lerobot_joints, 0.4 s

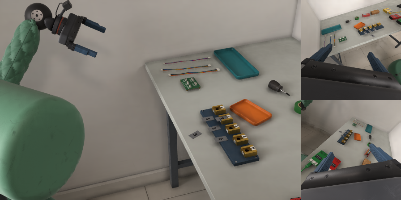R joints 67 107 -55 123 -33 47 -80, 557 -491 287, 53 73 -43, 83 -35 43, 110. L joints 49 45 -11 102 98 -84 131, 803 333 259, 35 -80 -48, -92 -21 -32, 110. Torso joints 493. Camera -111 -325 747, 74 38 -56, 42 -91 -7
{"right_j1.pos": 66.8, "right_j2.pos": 107.0, "right_j3.pos": -54.9, "right_j4.pos": 123.2, "right_j5.pos": -32.5, "right_j6.pos": 46.7, "right_j7.pos": -80.0, "right_grip.pos": 100, "left_j1.pos": 48.6, "left_j2.pos": 44.8, "left_j3.pos": -11.4, "left_j4.pos": 102.1, "left_j5.pos": 97.6, "left_j6.pos": -84.2, "left_j7.pos": 130.8, "left_grip.pos": 100, "t1.pos": 492.6}

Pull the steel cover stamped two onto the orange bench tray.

{"right_j1.pos": 67.1, "right_j2.pos": 107.0, "right_j3.pos": -55.7, "right_j4.pos": 123.3, "right_j5.pos": -32.6, "right_j6.pos": 46.6, "right_j7.pos": -80.3, "right_grip.pos": 100, "left_j1.pos": 44.3, "left_j2.pos": 44.9, "left_j3.pos": -10.7, "left_j4.pos": 102.9, "left_j5.pos": 96.9, "left_j6.pos": -82.3, "left_j7.pos": 128.4, "left_grip.pos": 100, "t1.pos": 533.6}
